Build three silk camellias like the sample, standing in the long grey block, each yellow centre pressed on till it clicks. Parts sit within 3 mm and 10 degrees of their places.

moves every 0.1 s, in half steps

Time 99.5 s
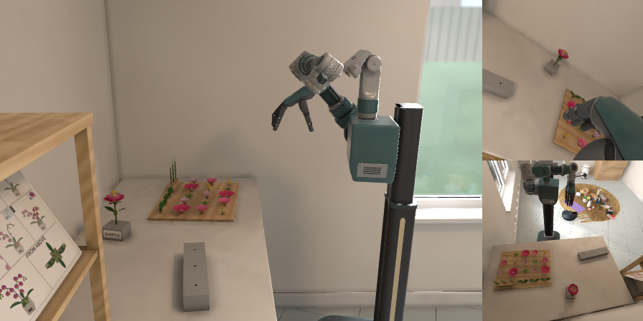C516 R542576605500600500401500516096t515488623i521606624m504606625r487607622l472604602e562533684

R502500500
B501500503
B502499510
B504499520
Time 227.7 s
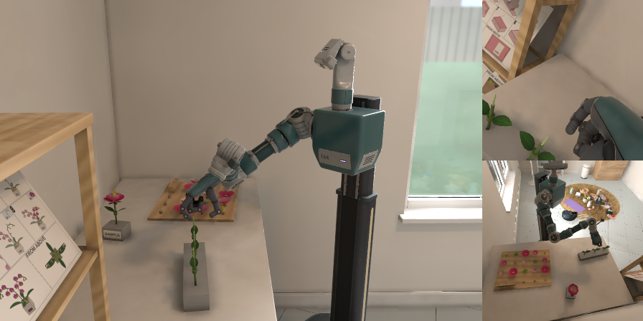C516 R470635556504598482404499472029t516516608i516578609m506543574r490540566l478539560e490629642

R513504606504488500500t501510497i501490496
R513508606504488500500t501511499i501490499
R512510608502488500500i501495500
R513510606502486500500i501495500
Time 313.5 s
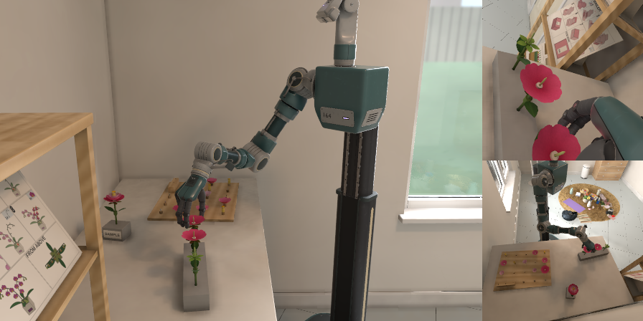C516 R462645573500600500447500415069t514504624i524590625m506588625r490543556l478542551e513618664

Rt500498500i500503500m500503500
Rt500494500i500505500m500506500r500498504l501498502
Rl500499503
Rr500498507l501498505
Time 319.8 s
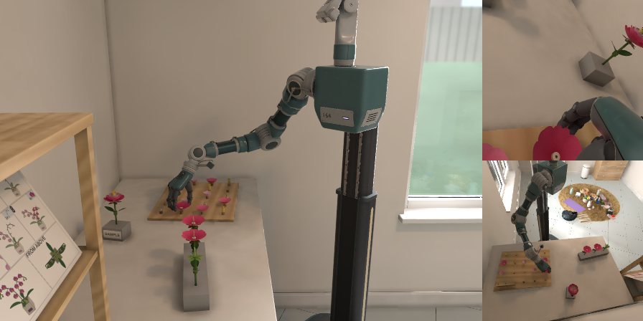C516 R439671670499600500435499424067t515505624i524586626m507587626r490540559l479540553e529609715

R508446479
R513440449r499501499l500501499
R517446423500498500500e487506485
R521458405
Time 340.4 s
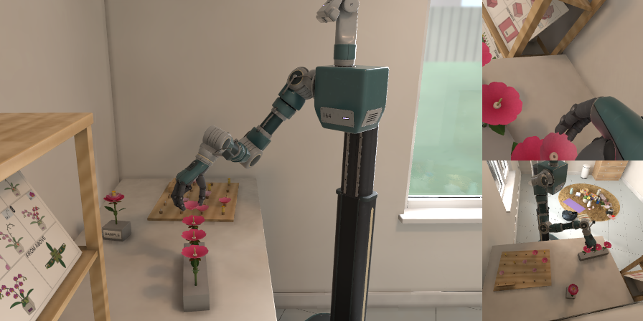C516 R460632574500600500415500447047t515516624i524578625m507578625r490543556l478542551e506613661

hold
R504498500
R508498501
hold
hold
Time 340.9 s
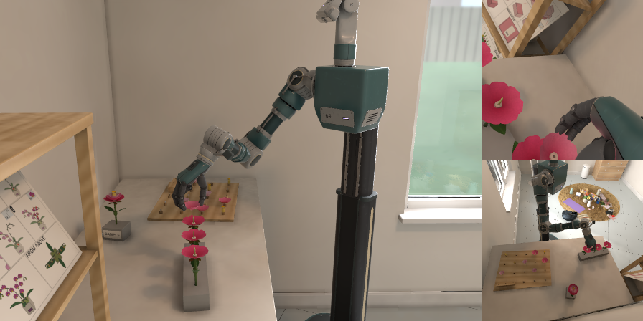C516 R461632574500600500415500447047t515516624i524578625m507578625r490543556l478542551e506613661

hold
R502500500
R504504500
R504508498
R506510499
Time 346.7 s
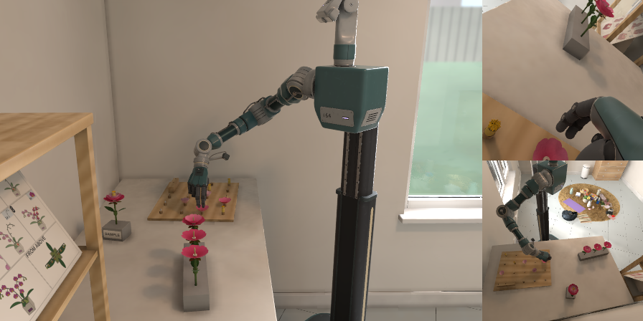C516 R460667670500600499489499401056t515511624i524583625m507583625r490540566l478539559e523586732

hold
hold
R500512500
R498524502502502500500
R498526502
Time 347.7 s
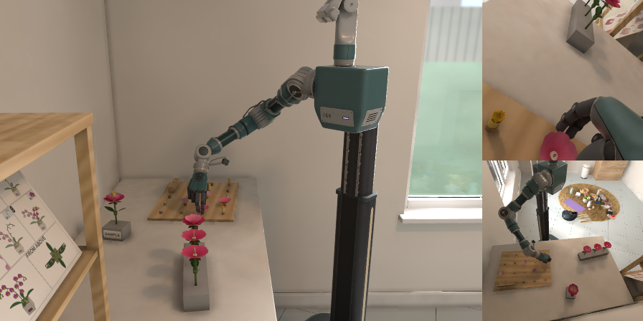C516 R459673670500600500488500401056t515511624i524583625m507583625r490540566l478539559e523589730

hold
R502498500
R500498500
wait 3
Rt500505500i500495500m500495500
hold
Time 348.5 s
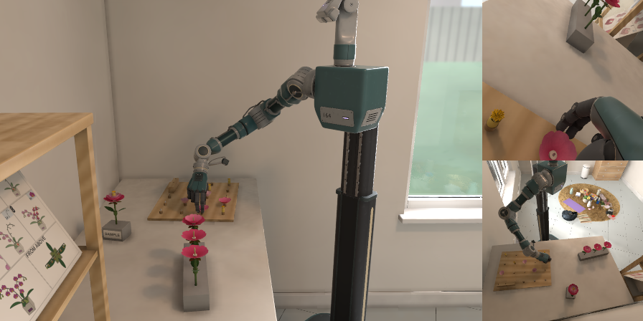C516 R459673670500600500488500401055t515512624i524582625m507582625r490540566l478539559e523589730

Rt500505500i500495500m500495500
Rt500501500i499500500m499500500
Rt500505500i499498500m500498500r500500499
Rt501509499i499496499m500497499r500500497l501500497
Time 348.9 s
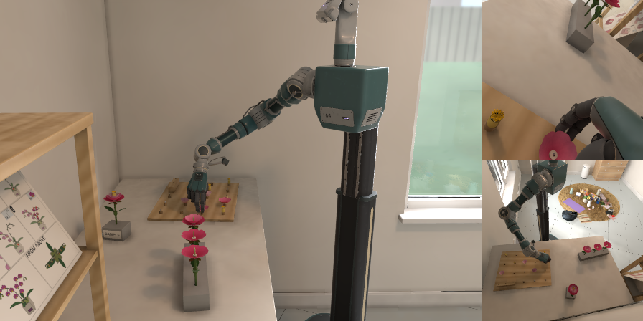C516 R459673670500600500488500401049t515514624i523579625m506579625r490540566l478539559e523589730

Rm500496499
Rt500509499i500495500m500495499r500500497
Ri500495500r500500497l501500498
Rl500500498
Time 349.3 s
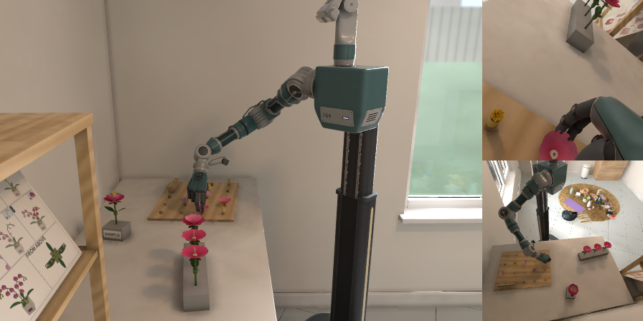C516 R459673670500600500488500401046t515516624i524578625m506577625r490540562l479539556e523589730

Rr500500497l500500498
R502492500r500500497l500500498
R502480500
R504466496r500501498l500501498
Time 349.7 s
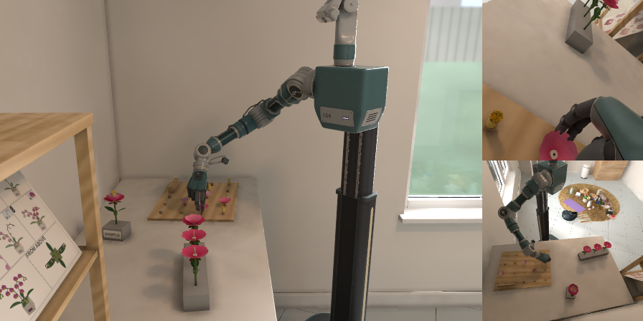C516 R459671670500600500488500401046t515516624i524578625m507577625r490540559l479540553e523588730

R505452492e495470516
R505446472e485466511
R506446438500498500500r499501499l500501499e470472497
R506452412500496500500e459480486
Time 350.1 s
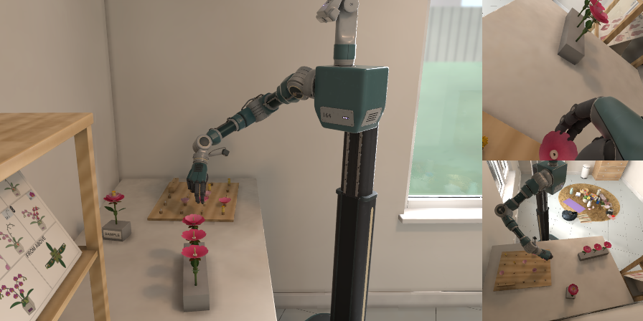C516 R459660664500600500489500401046t515516624i524578625m507577625r490541557l478541552e519581733

R507458398
R507462396500498500500r500502499l500501499
R507464396500496500500
R505462396498496500500
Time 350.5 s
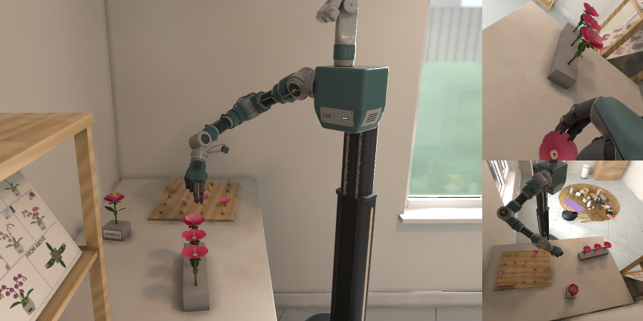C516 R460652641500600501492501400046t515516624i524578625m507577625r490543556l478542551e508579726

R505462396498496500500
R507462396500496500500
R507462396500496502500
R507462396498496502500
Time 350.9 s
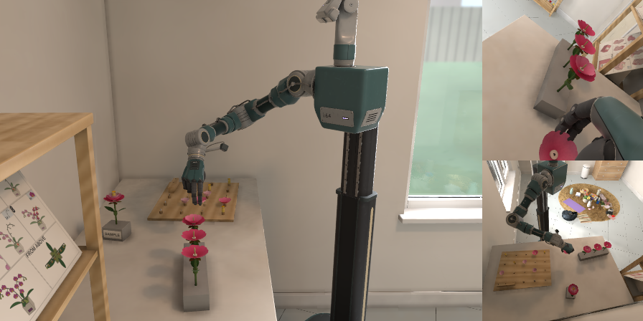C516 R461644618500600501495501400046t515516624i524578625m507577625r490543556l478542551e501588712

R505462396498496500500
R505462396498494500500
R505462396
R507462396500496502500
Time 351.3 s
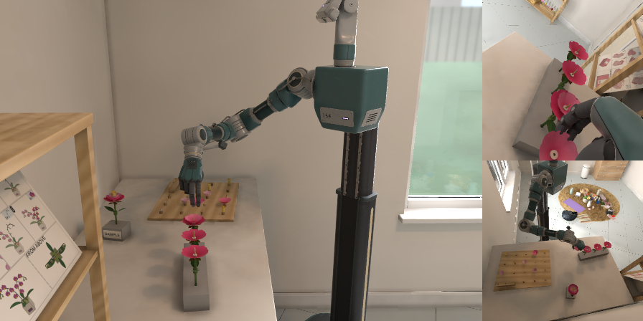C516 R462636595500600500498500400046t515516624i524578625m507577625r490543556l478542551e495596692

R507462396500496502500
R507462396500496500500
R505464396498496500500
R505462396498496502500
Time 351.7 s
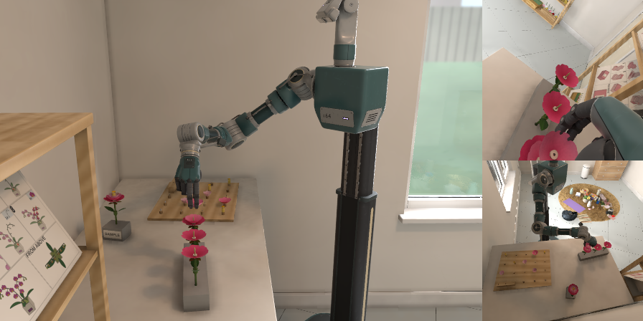C516 R463629572500600500502500400046t515516624i524578625m507577625r490543556l478542551e491597670

R507462396500496502500
R507476400
R506504410498498502500
R506528436
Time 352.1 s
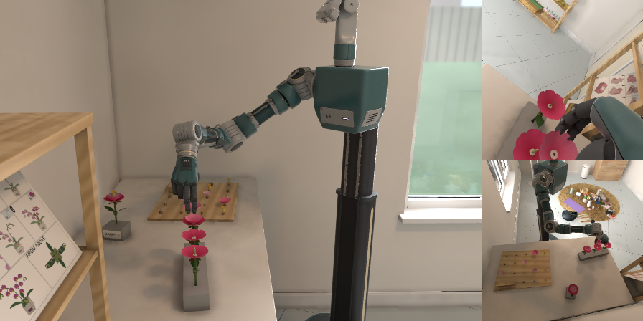C516 R464625550500600500504500400046t515516624i524578625m507577625r490543556l478542551e490594648

R503540472
R502532496
hold
R504504500
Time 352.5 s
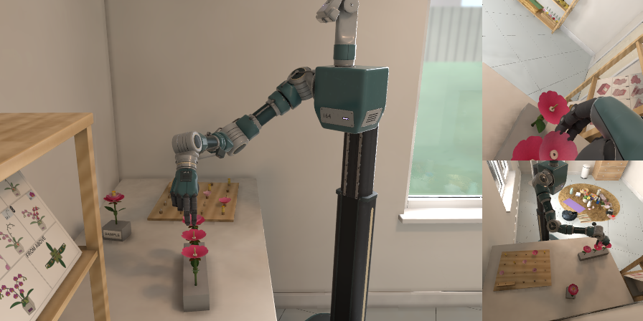C516 R464631546500600500504500400046t515516624i524578625m507577625r490543556l478542551e492596645

hold
R502500500
R502500502
R504504502
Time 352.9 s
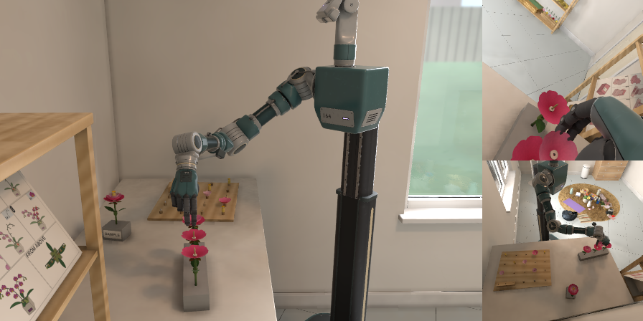C516 R464631546499600500504500400046t515516624i524578625m507577625r490543556l478542551e492596645

R506508503
R506510503502500500500
R506508503
R506508503
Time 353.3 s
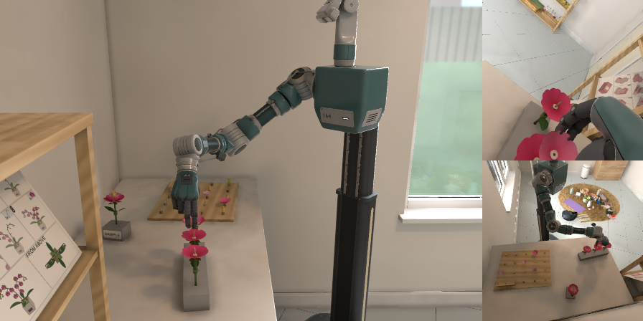C516 R464633547500600500504500400046t515516624i524578625m507577625r490543556l478542551e493596645

R504508502
R504508502
R506510503
R506510503
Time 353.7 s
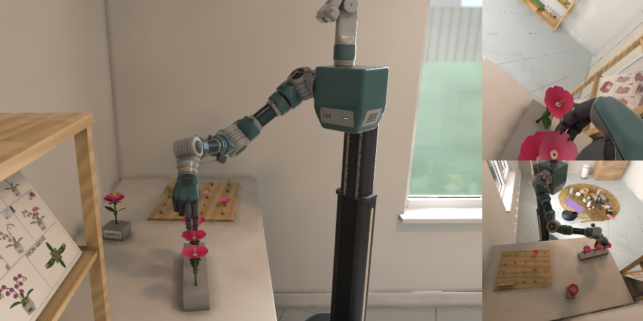C516 R465636547500600500504500400046t515516624i524578625m507577625r490543556l478542551e493597646

R504508502
R504506500
R504506500
R504504500t502509499i500496500m499496500
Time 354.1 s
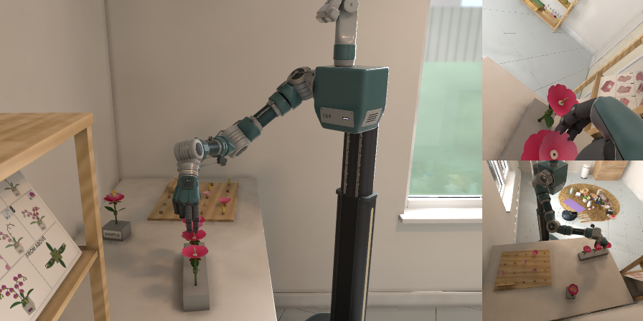C516 R465637547500600500504500400046t515516624i524578625m507577625r490543556l478542551e494598646

R504504500
R504506500
R502508500
R502508500
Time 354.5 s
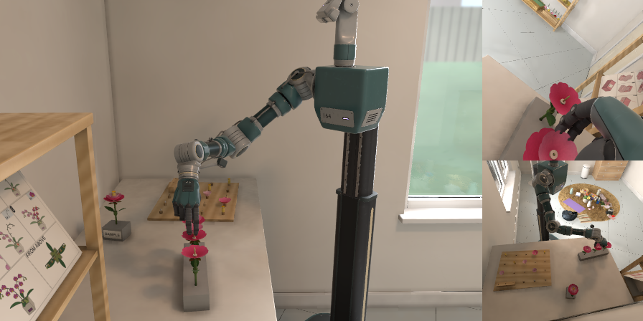C516 R465639548500600500504500400046t516516624i524578626m506577626r490543556l478542551e494598646

R504508498
R504510500t499509499m500497499
R504508500
hold
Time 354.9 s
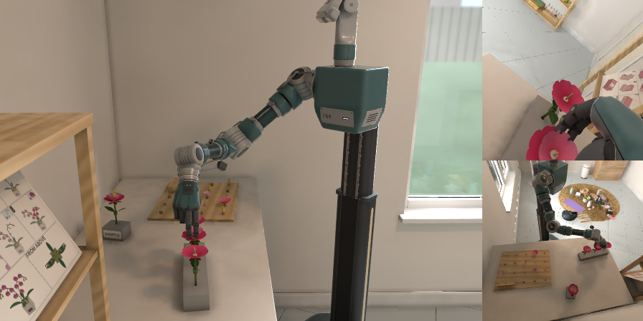C516 R465641548500600500504500400046t515516624i524578626m506577625r490543556l478542551e495599646

hold
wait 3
R504498500
R506498501
hold
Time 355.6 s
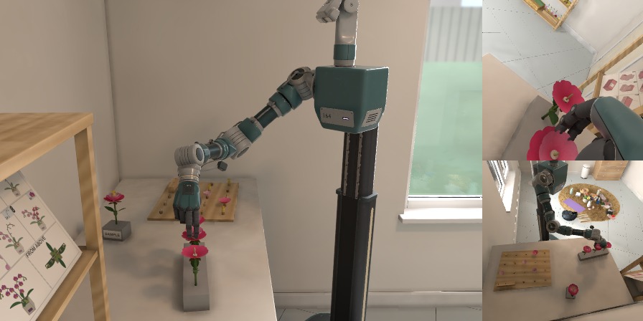C516 R465641547500600500504500400046t514516624i524578626m506577625r490543556l478542551e495599646

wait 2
Rt501504500i500498500m500498500
Rt500499500i500499500m500499500
Ri500501500m500501500
Rt500499500i500502500m500502500
Rt500499500i500503500m500503500
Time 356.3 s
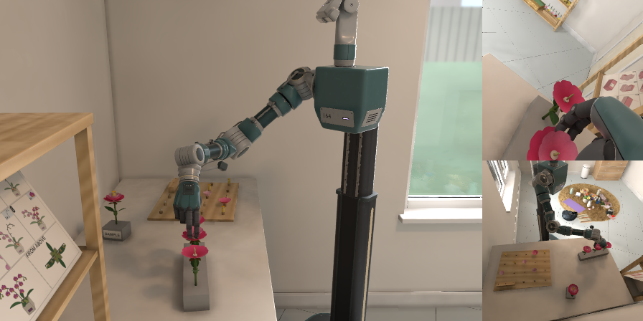C516 R465641548500600500504500400050t514514624i524580626m506579626r490543556l478542551e495599646

Rt500498500i500503500m500503500
Rt500497500i500503500m500504500
Rr500498504l500500503
Rr500499504l500499504
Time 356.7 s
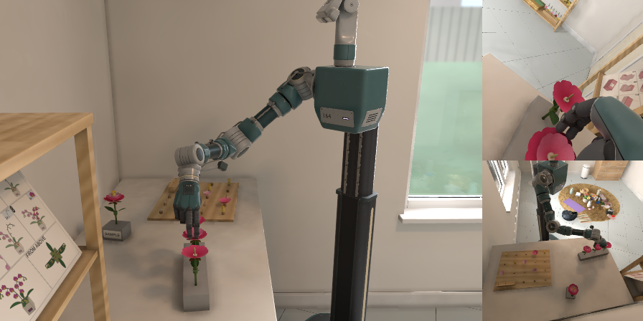C516 R465641548500600500504500400056t514511624i524583626m506583625r490542558l478542552e495599646

Rt501499500r500498507l501497506
R504490502l500499503
R504472502r500499505
R506466525502498500500r500500502l500500502
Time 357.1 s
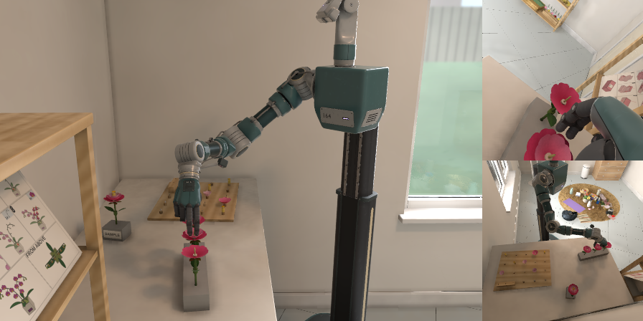C516 R466638548499600500505500400057t515511624i524583626m506583625r490540564l478541556e494599647

R511476561r500500502
R514490590
R515496602500498498500
R515500604l501500501
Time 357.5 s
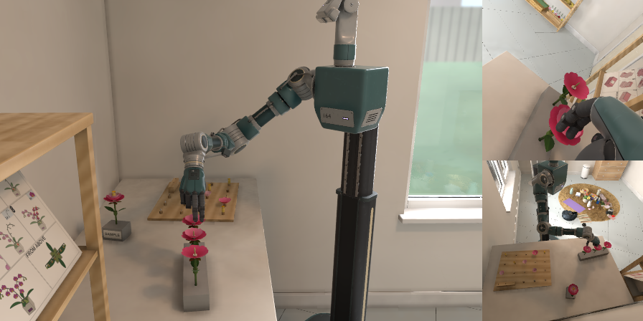C516 R467635568500600501506501400057t515511624i524583626m506583625r490540566l478540558e493600664

R515502602500496500500
R517504602500496500500l501499501
R517508602500496498500
R517512602
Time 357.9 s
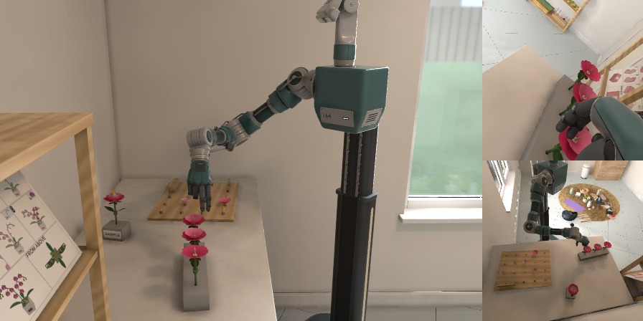C516 R470637590500600500508500400057t515511624i524583626m506583625r490540566l479539559e495599687

R515514602502496498500
R515516602
R515520600500496500500
R515524598500496500500m501500500
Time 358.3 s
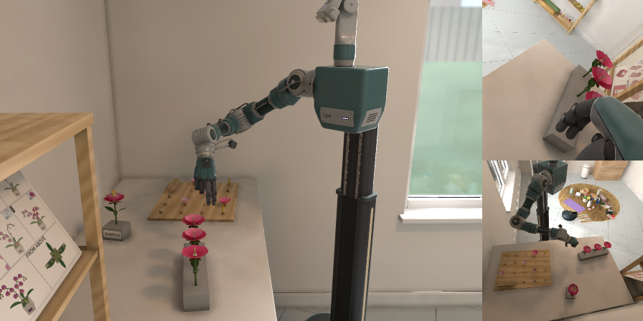C516 R473641613500600500511500401057t515511624i524583626m506583625r490540566l479539559e500590708

R515524598500496498500
R515526598500496498500
R515526600
R516524594502496500500
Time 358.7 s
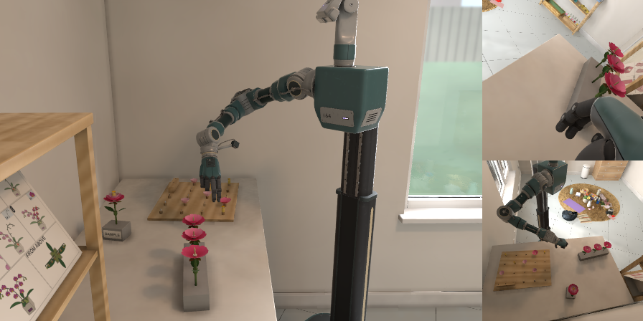C516 R475647635500600500513500401057t515511624i524583626m507583625r490540566l479539559e504574725

R515524582e538476542
R513524579500496498500e564522542
R514524590500496498500e575530541
R515526598e575520539
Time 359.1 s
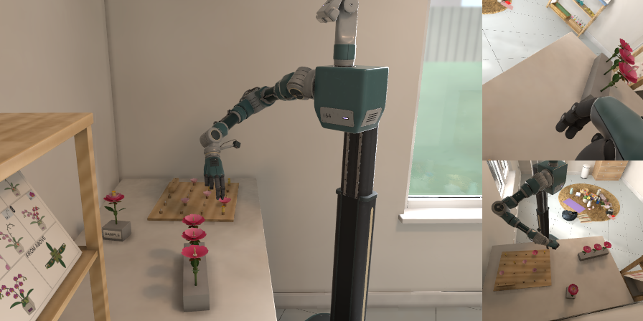C516 R477652653500600500516500401057t515511624i524583626m507583625r490540566l479539559e516573734

R515528600502498500500
R513526600502496500500e578528525
R511526597e579540515
R511528597502498500500e576548505
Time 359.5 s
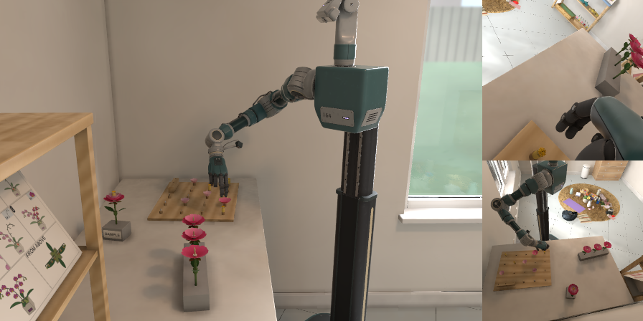C516 R480657676500600500517500402057t515511624i524583626m507583625r490540566l479539559e533578740

R512530593502498500500e560536501
R513534581e536518501
R509538551
R504534522
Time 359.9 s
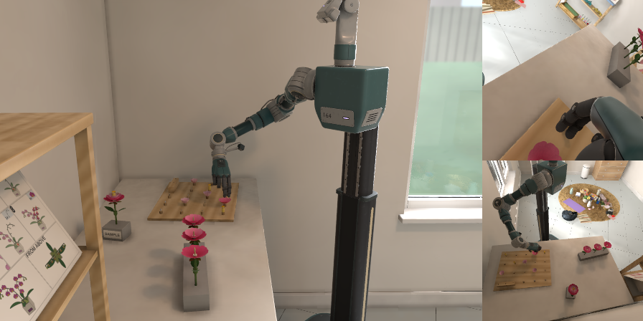C516 R482665691500600500518500402057t515511624i524583626m507583625r490540566l479539559e543584741

R500520504500498500500
R500508498
hold
hold
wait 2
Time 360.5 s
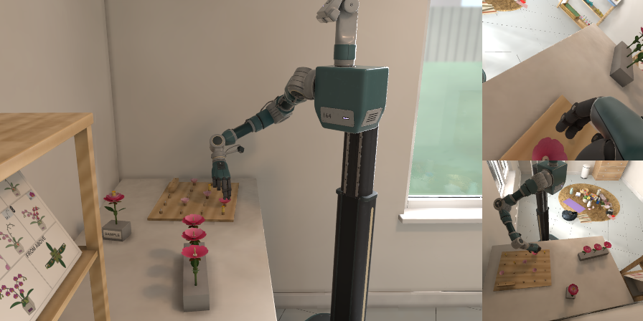C516 R482667691500600500519500402057t515511624i524583626m507583625r490540566l479539559e543585740

R500498498
R498500498
R498500498
hold
hold
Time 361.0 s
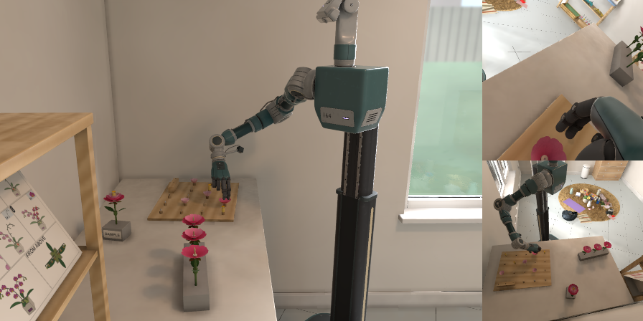C516 R482667691500600500519500402057t515511624i524583626m507583625r490540566l479539559e542585740

R500514498
R502528498502502500500
R502528498
R500520500
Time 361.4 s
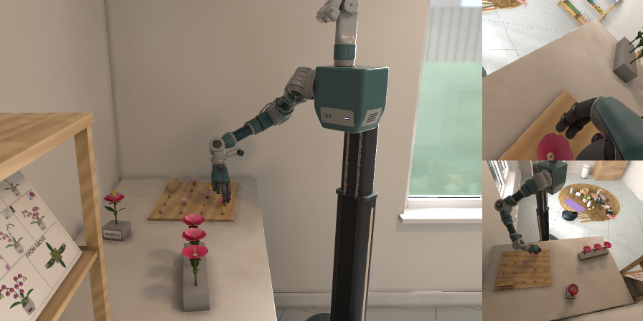C516 R482671691500600501518501402057t515511624i524583626m507583625r490540566l479539559e542587738

R502512498
hold
hold
hold
Rt500505500i500495500m500495500
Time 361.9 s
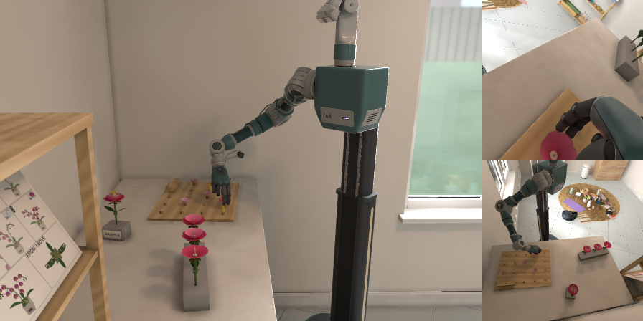C516 R482673691500600501518501402057t515511624i524583626m507583625r490540566l479539559e542588738

hold
Rt500505500i500495500m500495500
Rt500504500i499496500m500496500
Rt500503500i499498500m500498500
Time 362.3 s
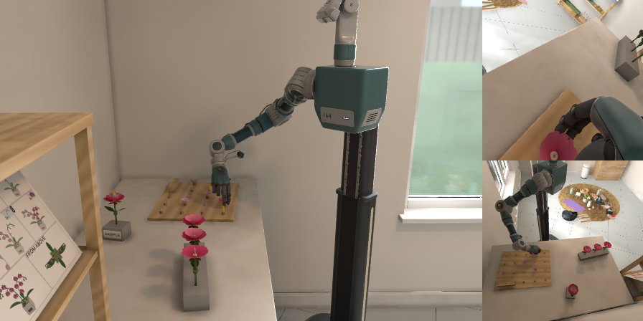C516 R482673691500600501518501402048t515514625i524578626m507577626r490540566l479539559e542588738

Rt500507499i499497499m500497499r500500498l500500498
Rt500509499i500496499r500500497
Rt500510499i500495499m500496499l501500497
Rm500495499r500500497
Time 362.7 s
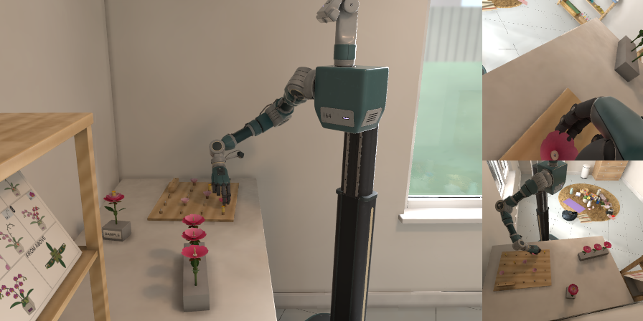C516 R482673691500600501518501402046t515516624i524577625m507577625r490540563l479539557e542588738

Rr500500497l501501497
Rt501508499i499495500
R500492498r500500497l500500498
R500482498l500500498
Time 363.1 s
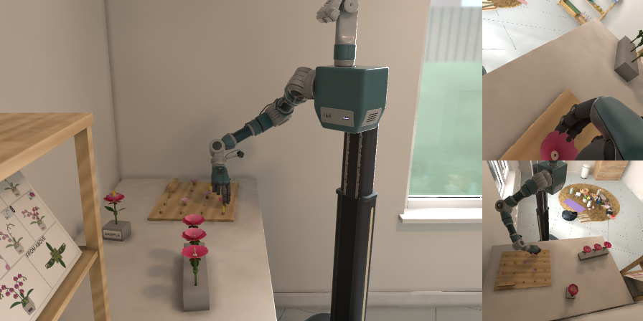C516 R482672691500600501518501402045t515516624i524577626m507576625r490540560l479540554e542588738

R500468496r500501497l500500498
R501456490
R499452466500502500500l500501498e493478509
R496458429500506500500e480488500
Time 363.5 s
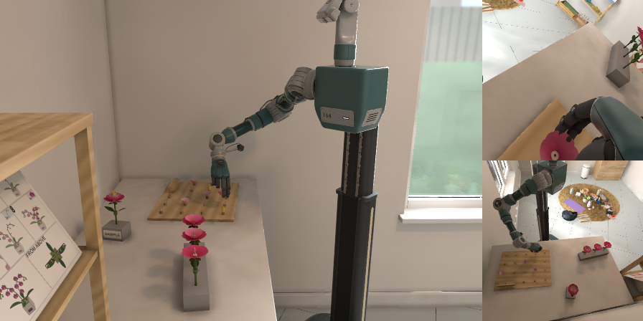C516 R481663686500600501517501401045t515516624i524577626m507576625r490541558l479540552e542584740

R495466403500510500500r499501499e468498493
R494470393500512500500
R494472393500514500500
R492470393498514500500i500495499m499496499r500501499l500501500
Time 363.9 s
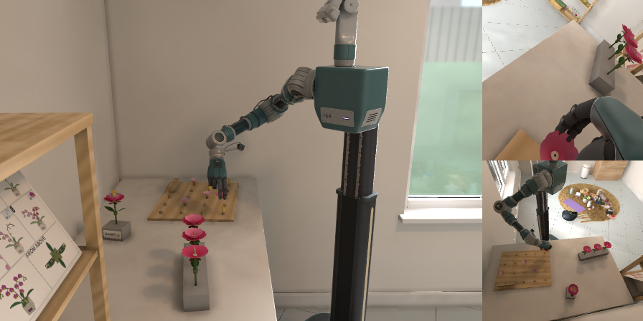C516 R479657663500600501508501400045t515516624i524577626m507576625r490542557l478541551e534584738

R494470393498516500500
R493470395500518500500
R493472395500518500500
R493472395498518500500
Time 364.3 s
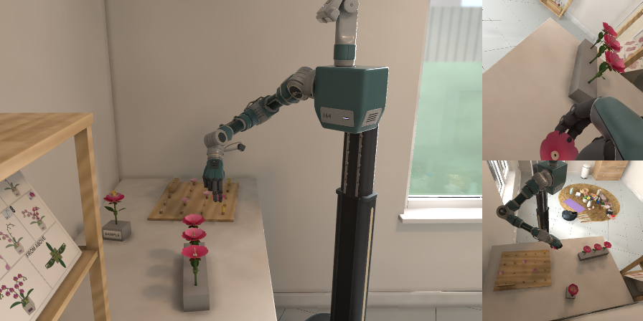C516 R477650640501600501495501400045t515516624i524577625m506576625r490542556l478542551e521585731

R494470393498520502500e457536448
R494470393500520502500e464550436
R494470393500522500500e469560425
R491470395498522500500e473562417
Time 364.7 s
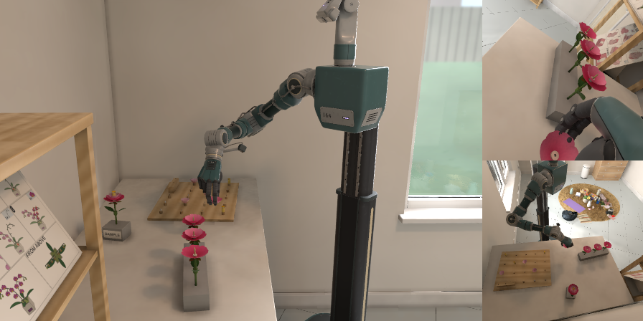C516 R475644616501600501480501402045t515516624i524577625m506576625r490542556l478542551e512595717

R491470395498520502500e476560409
R493470395500520502500
R493470395500522502500
R493470395498522502500
